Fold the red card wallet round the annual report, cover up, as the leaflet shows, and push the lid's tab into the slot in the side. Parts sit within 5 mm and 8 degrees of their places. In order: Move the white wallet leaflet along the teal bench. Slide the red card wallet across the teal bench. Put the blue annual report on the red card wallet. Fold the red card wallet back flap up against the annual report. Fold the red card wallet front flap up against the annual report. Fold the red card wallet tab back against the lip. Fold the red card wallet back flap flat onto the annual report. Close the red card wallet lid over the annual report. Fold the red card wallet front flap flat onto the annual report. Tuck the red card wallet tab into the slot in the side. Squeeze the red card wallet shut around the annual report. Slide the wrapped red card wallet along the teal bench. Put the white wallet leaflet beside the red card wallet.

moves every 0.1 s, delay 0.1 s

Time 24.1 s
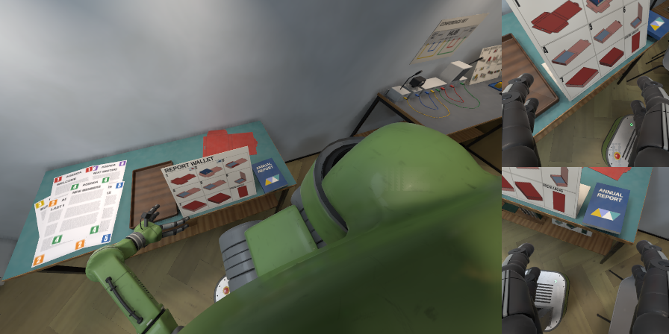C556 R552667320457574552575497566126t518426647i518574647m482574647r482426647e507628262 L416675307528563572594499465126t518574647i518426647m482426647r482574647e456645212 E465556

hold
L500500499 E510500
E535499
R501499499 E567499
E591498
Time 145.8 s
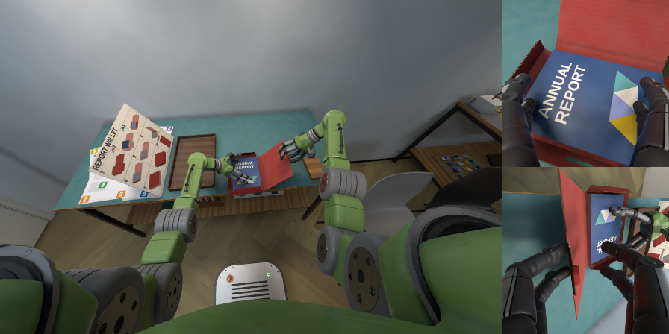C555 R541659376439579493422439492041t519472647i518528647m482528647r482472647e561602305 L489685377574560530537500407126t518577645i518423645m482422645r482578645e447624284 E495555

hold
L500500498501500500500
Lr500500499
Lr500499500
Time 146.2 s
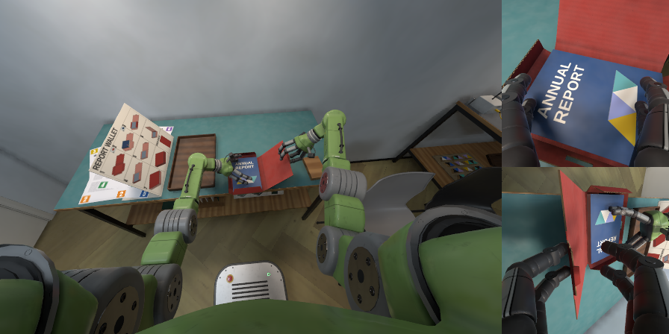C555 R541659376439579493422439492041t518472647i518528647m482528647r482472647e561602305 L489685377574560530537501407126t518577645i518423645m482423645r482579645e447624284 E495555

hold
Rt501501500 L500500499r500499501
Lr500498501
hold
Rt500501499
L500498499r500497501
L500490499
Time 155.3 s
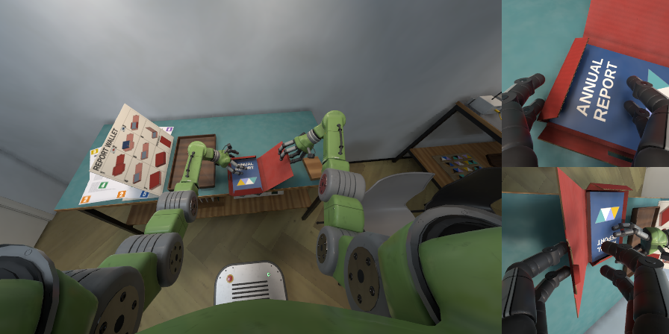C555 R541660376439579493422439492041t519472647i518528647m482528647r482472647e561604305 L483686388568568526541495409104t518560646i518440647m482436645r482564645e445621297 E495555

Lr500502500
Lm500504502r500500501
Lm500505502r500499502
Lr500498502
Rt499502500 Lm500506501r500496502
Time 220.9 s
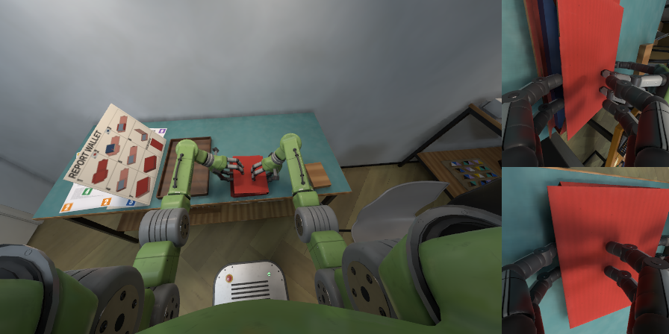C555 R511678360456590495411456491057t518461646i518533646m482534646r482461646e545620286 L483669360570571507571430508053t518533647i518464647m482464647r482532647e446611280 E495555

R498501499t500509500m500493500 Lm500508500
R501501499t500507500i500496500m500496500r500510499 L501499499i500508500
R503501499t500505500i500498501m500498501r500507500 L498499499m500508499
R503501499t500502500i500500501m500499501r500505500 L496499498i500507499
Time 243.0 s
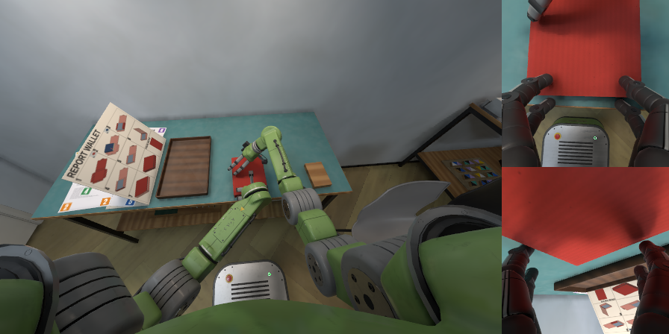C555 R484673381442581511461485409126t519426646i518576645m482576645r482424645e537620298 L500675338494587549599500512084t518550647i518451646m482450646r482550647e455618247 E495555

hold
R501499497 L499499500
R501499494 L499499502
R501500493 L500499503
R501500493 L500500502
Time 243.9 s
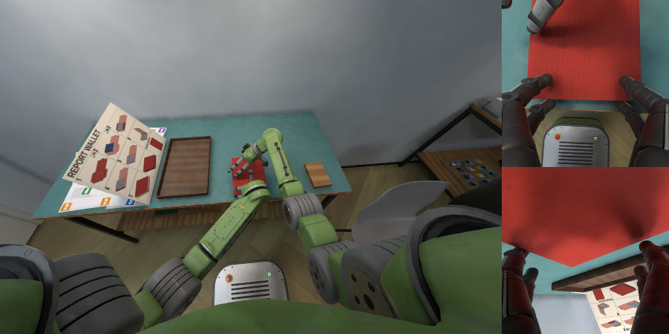C555 R485673378442581512462486409126t518421644i518576645m482576645r482424645e538622295 L500675339494587549599500511084t518550647i518451646m482450646r482551646e456618248 E495555

Rt502507502
Rt502509504 L499499501
Rt502511505 Lr500499501
Rt503512505
Rt503513505
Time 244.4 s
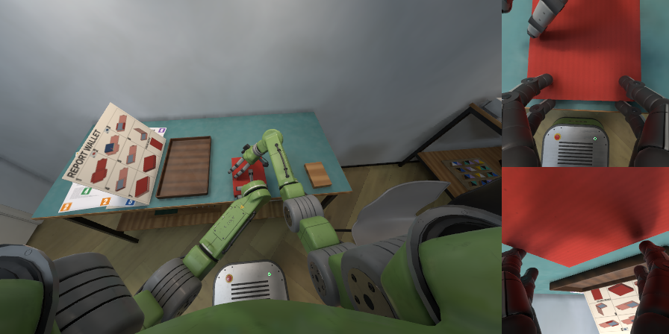C555 R485673377442581512463487408126t517419643i518576645m482576645r482424645e538622294 L500675339494587549599500512084t518550647i518451646m482450647r482550646e456618248 E495555

Rt503514505
Rt503514506
R500502499t503515506 L499500500
R500502502t503516506 L499500499r500499500
R499502504 L500500499m500499499
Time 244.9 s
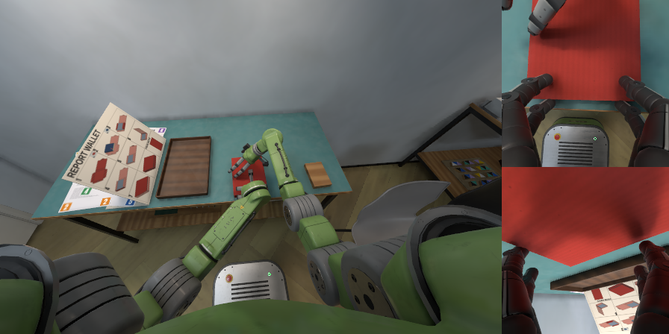C555 R485672378442581512463487408126t519422645i518576645m482576645r482424645e538622294 L500675339494587549599500512084t518550647i518451646m482450647r482550647e455618248 E495555

R499502504t502512504 L500500498
R499502505t501509503 L499499497r500499500
R499501505t500506502 L499499497
R499500503t499502500 Lm500501500
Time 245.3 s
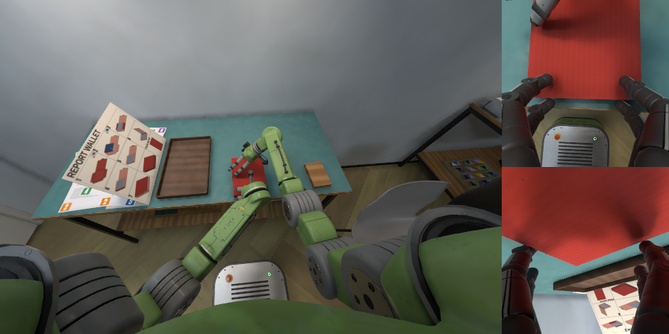C555 R485673380443581511462486409126t520433649i518576645m482576645r482424645e537621297 L500675338494587550599500512084t518550647i518451646m482449646r482550647e455618247 E495555

Rt499498499 Lr500501500
Rt499496499
Rt499493498
Rt499493498
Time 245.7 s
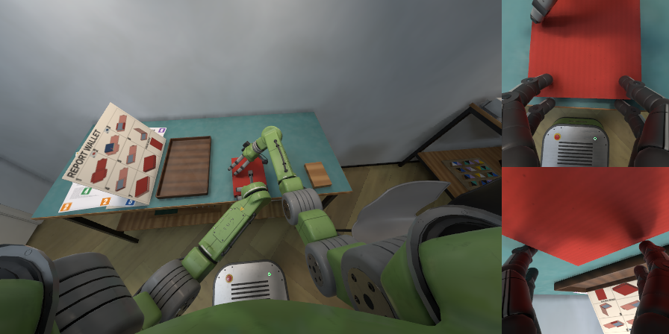C555 R485673381443581511461485409126t519431648i518576645m482576645r482424645e537620298 L500675338494587550599500512084t518550647i518451646m482450646r482550647e455618247 E495555

Rt499494498 L500500499
hold
R500494501
R500487503t500501500i500501500m500499500r500498499
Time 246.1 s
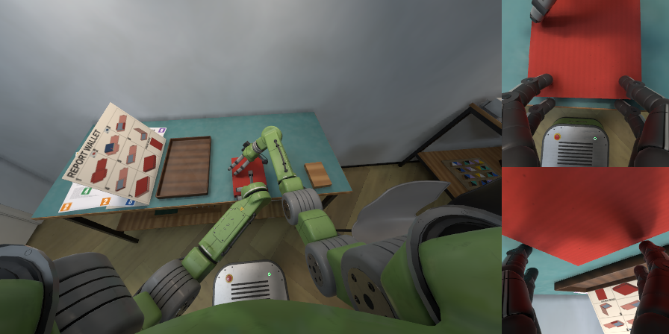C555 R485673381443581511461485409126t518424646i518576645m482576645r482424645e537620298 L500675338494587550599500512084t518550647i518451646m482450646r482550647e455619247 E495555

R501480502t500508500i500495501m500494501r500504501
R503475500t500513501i500489502m500488502r500510502
R507479499497504499500t500513501m500489501
R511489498493510497500t500509500i500489500m500488500r500512501
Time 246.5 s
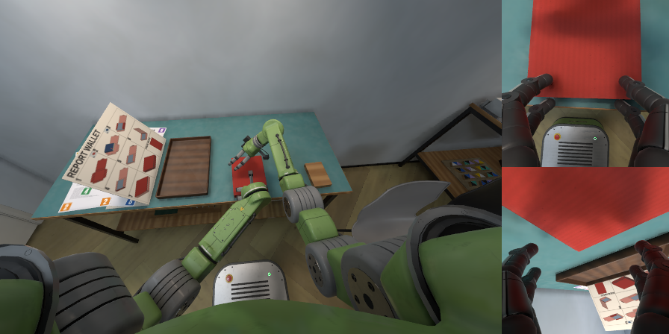C555 R486664382443581512460485409119t518434647i518569647m482568647r482430646e537618299 L500675338494587550599500512084t518550647i518451646m482450646r482550647e455618247 E495555

R513497497491514496500t500506500i500489500m500489500r500512500
R514499497491515495500t500504500i500489500m500489500r500511500 L500499499
R513500497491515495500t500504500i500489500m500496500r500511500
R513501498491514495500t500505500i500496500m500496500r500504500
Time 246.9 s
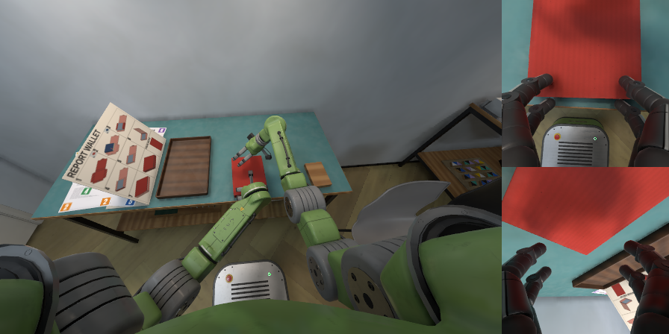C555 R492663381450586512442477422098t518443647i518556647m482554647r482444647e538616298 L500675338494587550599500512084t518550647i518451646m482450646r482550647e455618247 E495555

R514501498491514495500t500506500i500496500m500496500r500504500
R514500497490514495500t500500501i500493500m500492500r500506500
R513500497490515496500t500510501i500476499m500476499r500523499
R513500498491515495500t500501500i500499500m500500499r500501500
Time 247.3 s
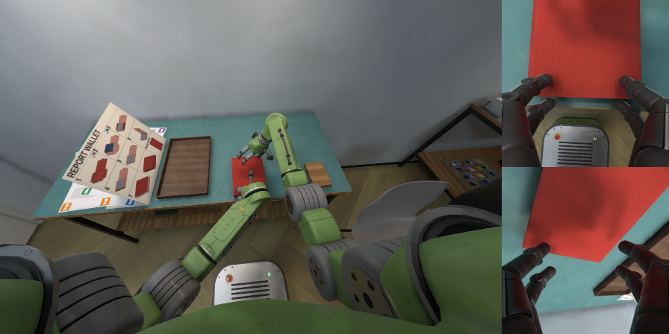C555 R498664380459591509425472441086t518447647i518548647m482548647r482451647e538613299 L500675338494587550599500512084t518550647i518451646m482450646r482550647e455618247 E495555

R514500497491514495500t500508499i500494500m500494500r500507500
R513500497491514495500t500498499i500512500m500512500r500489500
R513501498491514495500
R513500498491514495500
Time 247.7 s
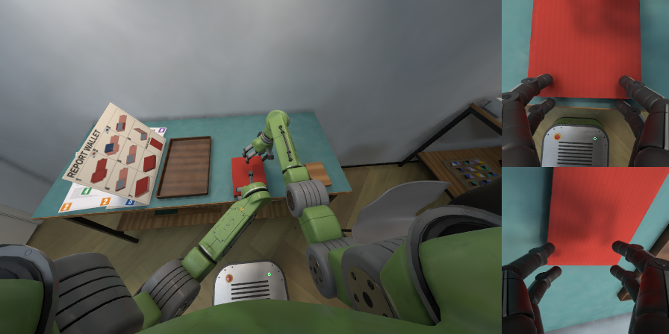C555 R503664380466594505413471460073t518454647i518542647m482543647r482457647e538610300 L500675338494587550599500512084t518550647i518451646m482450646r482550647e455618247 E495555

R514500498491515496500
R514500497491515496500t500499500m500501500
R510500498493510496500
R504500498497504498500
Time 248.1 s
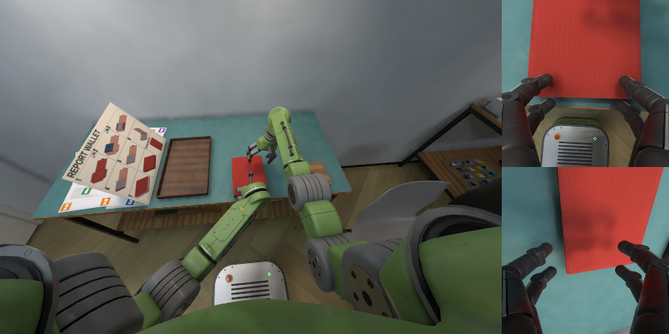C555 R510665379473596498405473487084t518450647i518550647m482550647r482450647e539606303 L500675338494587550599500512084t518550647i518451646m482450646r482550647e455618247 E495555

R501499499
hold
hold
R510495500501500500500 L500500500
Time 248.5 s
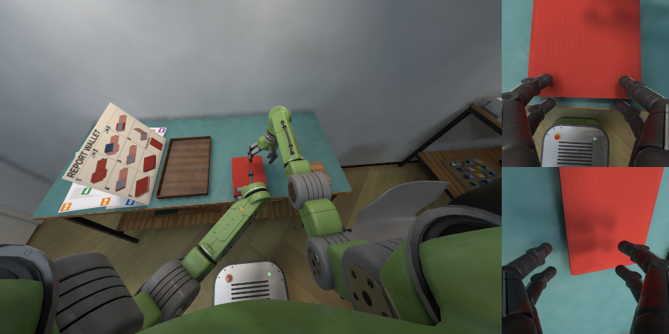C555 R511665379474597497404474489084t518450647i518550647m482550647r482450647e539605304 L500675338494587550599500512084t518550647i518451646m482450646r482550647e455618247 E495555

R527488502502500500500 L500500502500501500500
R538484501503500500500 L499499505
R542484499504500501500 L499499509
R543485494504500501500 L498500514
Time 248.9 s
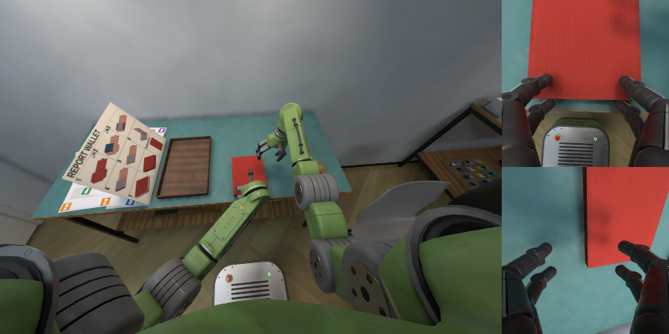C555 R523660380474597501404474488084t518450647i518550647m482550647r482450647e544605303 L500675340494587550599500511084t518550647i518451646m482450646r482550647e455619248 E495555

R545486487504500501500 L497499520
R546486482503500501500 L496499527m500500501
R546486480503499501500 L496499532
R546487479503499501500 L496499535
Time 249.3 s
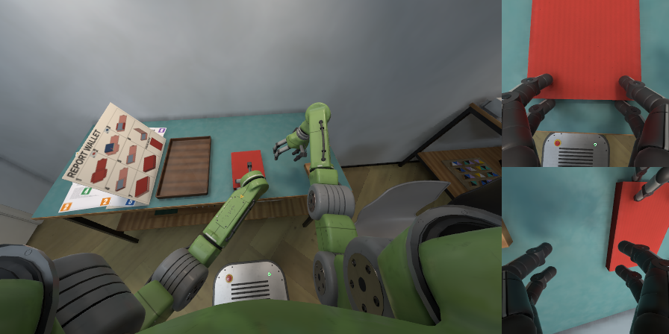C555 R543654374472596507405473487084t518450647i518550647m482550647r482450647e552606295 L498675350494587549599500511084t518550647i518451646m482450647r482550647e459619254 E495555

R547487479504500501500 L495499537
R547487479504500501500 L495499538
R547487479503500501500 L495499539
R547487479503499501500 L495499539
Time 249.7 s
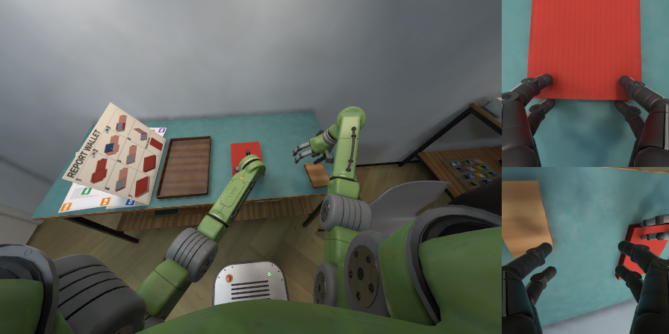C555 R563648366470594513405472485084t518450647i518550647m482550647r482450647e558606286 L497675367494587549599500512084t518550647i518451646m482450647r482550647e463617266 E495555

R547486479503499501500 L495499539
R546487479503500501500 L495499537
R546487479503500501500 L495498534
R546486479504500501500 L495498530
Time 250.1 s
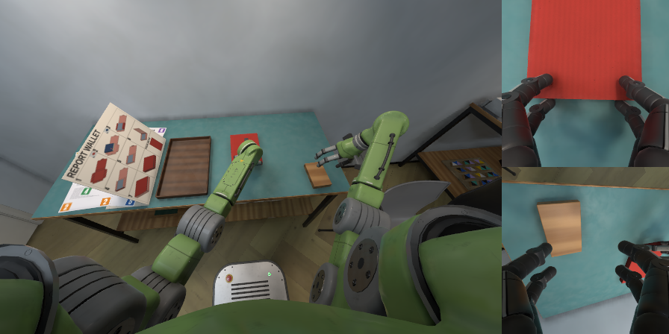C555 R584643357468593518406471483084t518450647i518550647m482550647r482450647e565603281 L495675384494587549599500511084t518550647i518451646m482450647r482550647e467614281 E495555

R546486479504500501500 L496499526
R533490484 L497499520
R514495492501500500500 L497498514m500500499
R501498498 L498499509
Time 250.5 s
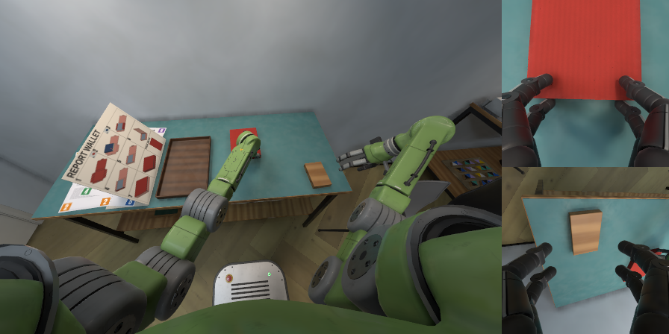C555 R601638350466591523407470481084t518450647i518550647m482550647r482450647e573600279 L493675395494587549599500511084t518550647i518451646m482450647r482550647e469610291 E495555

L498499504r500499500
Re501505503 L497497496e500498502
L495493488e495503488
L485487484501500499500e488509481
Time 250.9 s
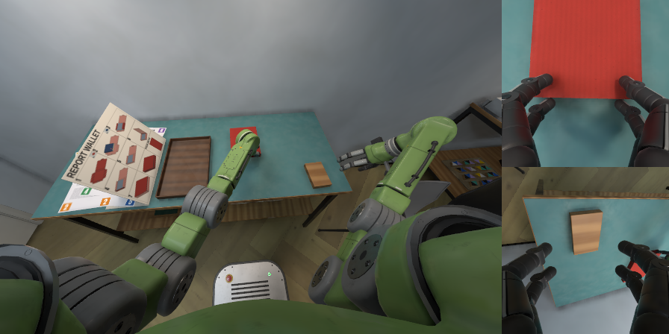C555 R601638350466591523406470481084t518450647i518550647m482550647r482450647e573601279 L492674395494587550599500511084t518550647i518451646m482450646r482550647e469608293 E495555

L470480486502499497500
L460476491503499496500
L457476494503499496500t500499500i500501500m500502500
L454478500503499496500t500494500i500505500m500506500r500495500
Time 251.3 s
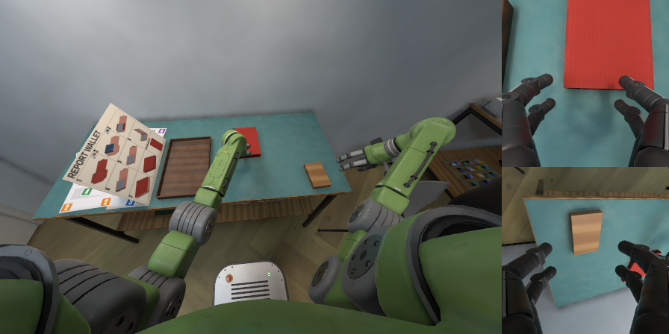C555 R601639350466591523406470481084t518450647i518550647m482550647r482450647e573601279 L480666391498585553599495512084t518550647i518451646m482450646r482550647e462612284 E495555

L452480506503499496500t500490500
L450481510504499495500t500496500i500505500m500506500r500495500
L449482512504499495500i500505500m500506500r500495500
L449482512504499495500t500499500i500505500r500495500
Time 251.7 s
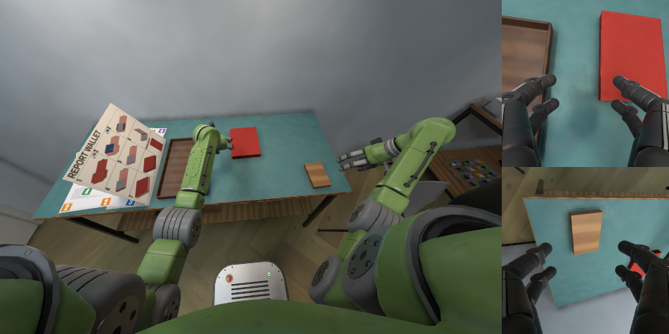C555 R601639350466591523406470481084t518450647i518550647m482550647r482450647e573601279 L459658394503582557598487513072t518543647i518456646m482456646r482545647e453612281 E495555

L449481513504499495500t500497500i500505500m500505500r500495500
L449482512504499495500t500487498i500517498m500517498r500483498
L449481512504499495500t500498500i500503500m500503500r500497500
L463486508i500497500m500496500r500502500
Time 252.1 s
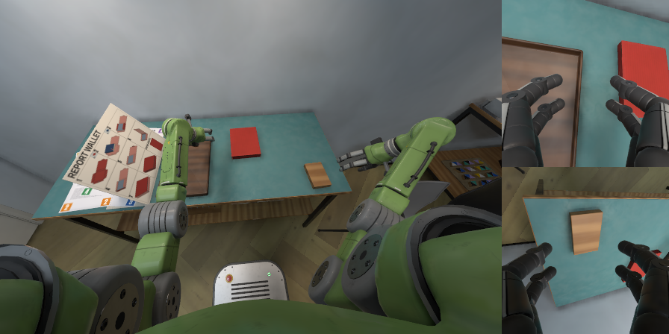C555 R601639350466591523406470481084t518450647i518550647m482550647r482450647e574601279 L437650400509578562597479513054t518536646i518467646m482467645r482534646e444610284 E495555

L483493503501500499500i500492501m500491501
hold
Lr500502500
hold
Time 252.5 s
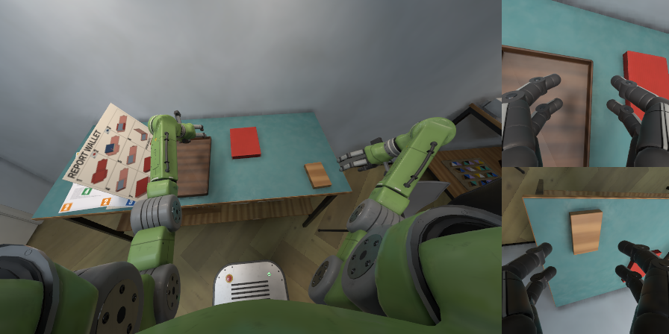C555 R601639350466591523406470481084t518450647i518550647m482550647r482450647e574601279 L430647401510577563596477513064t518540647i518460647m482460646r482539646e440608287 E495555

L489491497501499499500
L471480493502499497500
L460472490503499496500
L458470489503500496500
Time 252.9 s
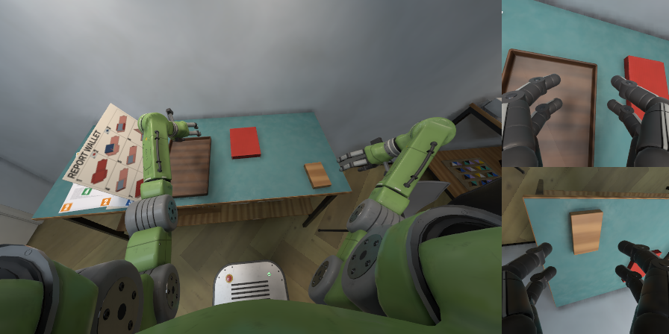C555 R601639350466591523406470481084t518450647i518550647m482550647r482450647e573601279 L423642400511576565596474513064t518540647i518460647m482460646r482540646e437607286 E495555

L459470490503500497500
L459470490503499497500
L459471490502499496500
L459470490502500496500
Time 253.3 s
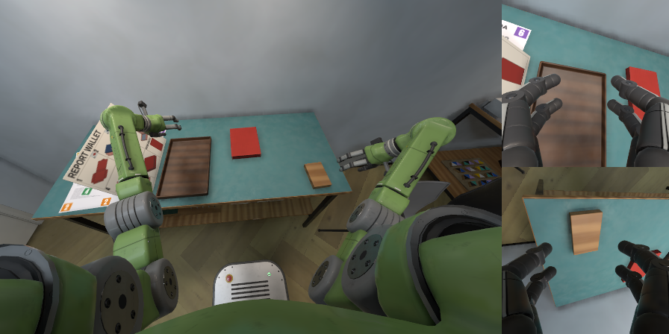C555 R601639350466591523406470481084t518450647i518550647m482550647r482450647e574601279 L405629396515572568594469513064t518540647i518460647m482460646r482540646e429602285 E495555

L458470490503500497500
L458470489503499497500
L459470489503499496500
L460471490503499496500
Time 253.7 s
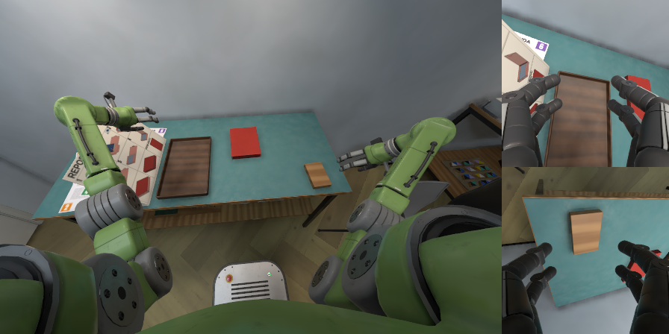C555 R601639350466591523406470481084t518450647i518550647m482550647r482450647e574601279 L387616392518568571592463512064t518540647i518460647m482460646r482540646e419595285 E495555

L458474490502499497500
L457478490502499497500
L457482490503499496500e471484502
Re500500501 L456486490503499497500e469490504
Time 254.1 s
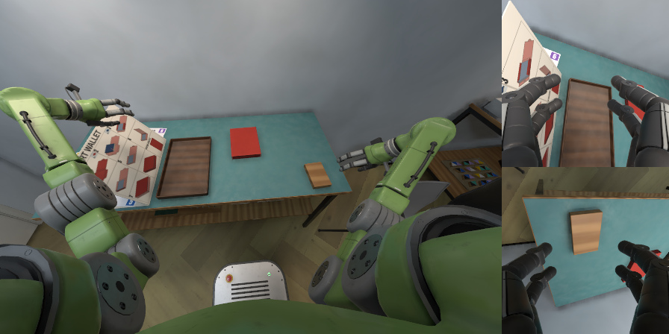C555 R601639350466591523406470481084t518450647i518550647m482550647r482450647e574601279 L369605388521564574590457511064t518540647i518460647m482460646r482540646e408585287 E495555

Re500499501 L455489490503499497500e468489503
L455490490503499497500
L457494491503499497500
L460497492502499498500
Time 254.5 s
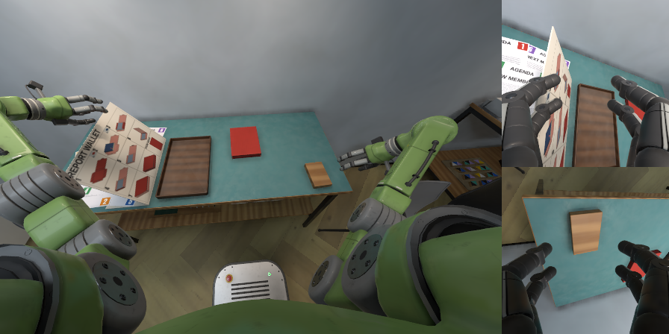C555 R601637350466591523406470481084t518450647i518550647m482550647r482450647e574600279 L349600384524560576587452510064t518540647i518460647m482460646r482540646e394578287 E495555

L468504493502499499500
L477512494501499500500
L483518496
L486519498
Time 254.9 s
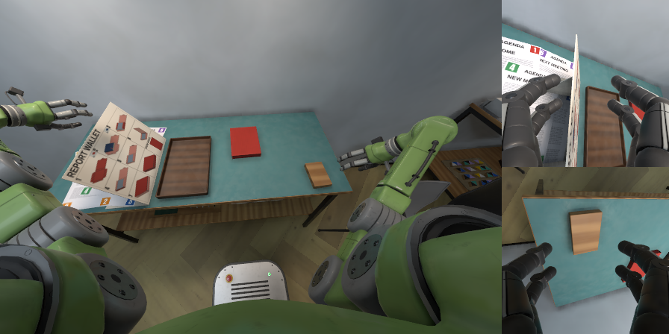C555 R601637350466591523406470481084t518450647i518550647m482550647r482450647e574600279 L336603382525558578586450509064t518540647i518460647m482460646r482540646e384569288 E495555

L491515498
hold
hold
hold
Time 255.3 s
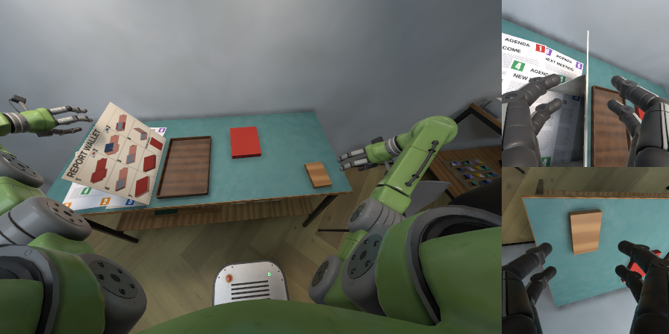C555 R601637350466591523406470481084t518450647i518550647m482550647r482450647e574600279 L333608381525558578586450509064t518540647i518460647m482460646r482540646e381567288 E495555

hold
hold
L506508499t500497500i500503500m500503500r500497500e506521500
L512516499t500495500i500505500m500509500r500495500e510535499
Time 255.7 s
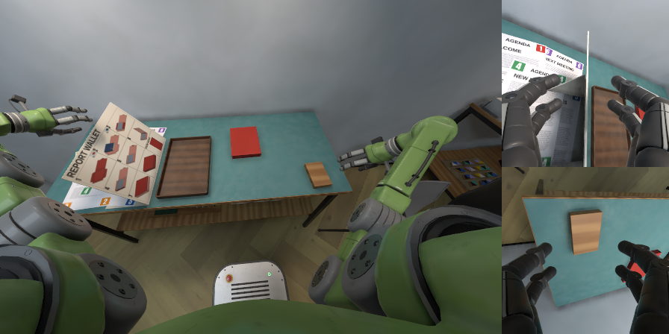C555 R601637350466591523406470481084t518450647i518550647m482550647r482450647e574600279 L333608381524558578586451510064t518540647i518460647m482460646r482540646e381567288 E495555

L515521499t500495500m500505500e511536499
L514518500t500495500i500505500m500505500r500495500e510528499
L512516500t500495500i500505500m500504500r500495500e508521500
L510512500t500495500i500505500r500495500
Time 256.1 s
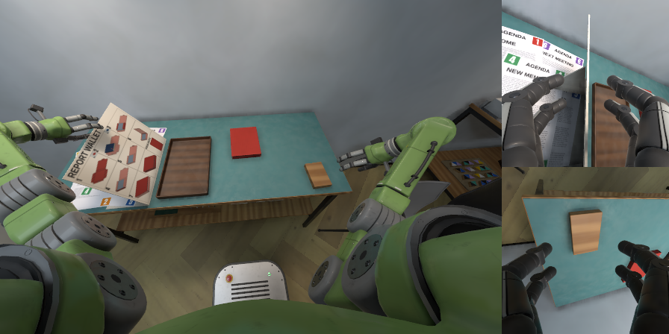C555 R601638350466591523406470481084t518450647i518550647m482550647r482450647e574601279 L338618382524558578586451510053t518534647i518466647m482466646r482534646e385583287 E495555

L509511499t500496499i500506499m500506499r500495499
L507510499t500490498i500515497m500515497r500485497
L504506499t500499500i500501500m500500501r500499500
Lt500502501i500497501r500503501
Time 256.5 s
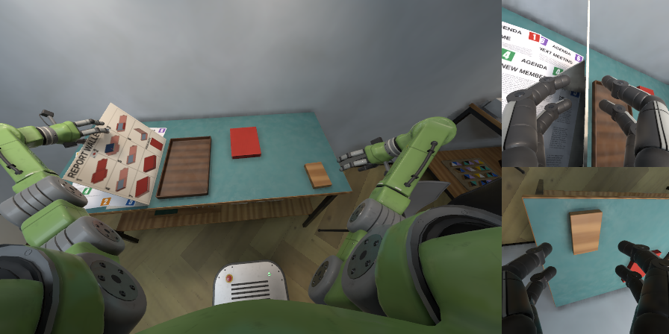C555 R601638350466591523406470481084t518450647i518550647m482550647r482450647e574601279 L341623382524558578586450510034t518526646i518476645m482476645r482524645e387589287 E495555

hold
Lt500498500i500502500m500503500r500498501
Lt500495500i500505500m500506499
Lt500495500r500495500
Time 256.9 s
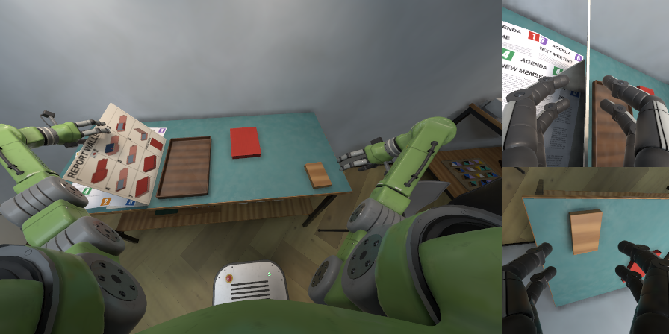C555 R601638350466591523406470481084t518450647i518550647m482550647r482450647e574601279 L341623382525558578586450510039t518528647i518472646m482473647r482528647e387589287 E495555

Lt500495500i500505500m500505500r500495500
Lt500495500i500505500m500504500r500495500
Lt500495500i500505500m500504500r500495500
Lt500495500i500505500m500505500r500495500
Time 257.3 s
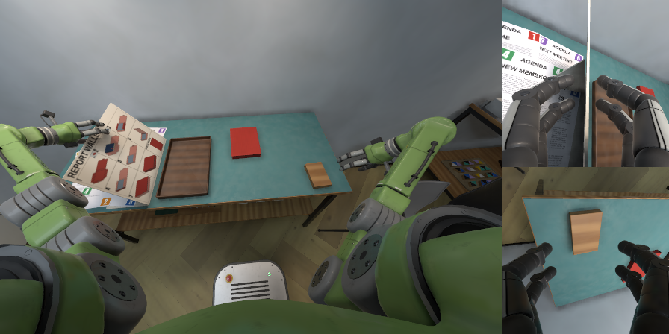C555 R601638350466591523406470481084t518450647i518550647m482550647r482450647e574601279 L341623382525558578586450510027t518521647i518479646m482479646r482522647e387589287 E495555

Lt500495500i500505500r500495500
Lt500495500i500505500m500504500r500495500
Lt500495500i500505500m500505500r500495500
Lt500495500i500505500m500505500r500495500
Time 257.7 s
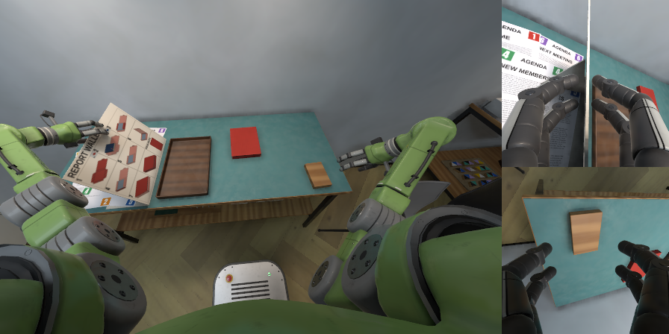C555 R601638350466591523406470481084t518450647i518550647m482550647r482450647e574601279 L341623382525558578586450510015t518515647i518484646m482483646r482516647e387589287 E495555

Lt500495500i500505500m500505500r500495500
Lt500495500i500505500m500505500r500495500
Lt500499500i500505500m500505500r500495500
Lt500501500i500505500m500505500r500495500
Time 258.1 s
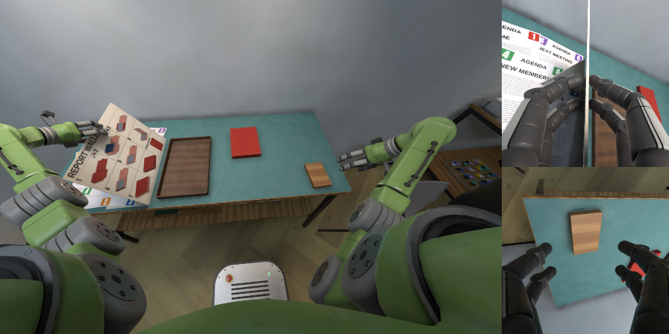C555 R601638350466591523406470481084t518450647i518550647m482550647r482450647e574601279 L341623382525558578586450510004t518510647i518490647m482489647r482511647e387589287 E495555

Li500505500m500505500r500499500
Lt500498500i500501500m500501500r500498499
Lt500487494i500515492m500514492r500483491
Lt500477488i500528482m500528482r500468481
